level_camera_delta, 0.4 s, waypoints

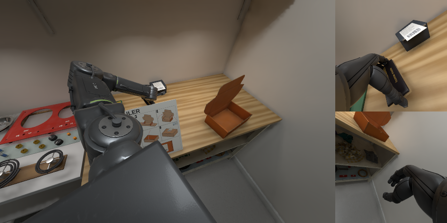R 432 575 -63, 11 98 17, 51 -20 84, 26, tips 13 20 104, 17 59 105, 4 58 105, -10 59 102, -23 61 92. L -126 552 590, 2 99 12, 52 9 -85, 81, tips 14 17 101, 17 -94 102, 3 -93 103, -11 -92 101, -24 -86 86. Base. Head 55 48. Camera 1491, 0 74 67, 100 0 0

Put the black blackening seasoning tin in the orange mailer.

R500500500500500500501t500499500i500500500m500500500l500500500 L631445501486543501500t499474506i500517505m500505501r500506502 B500500500 E499500
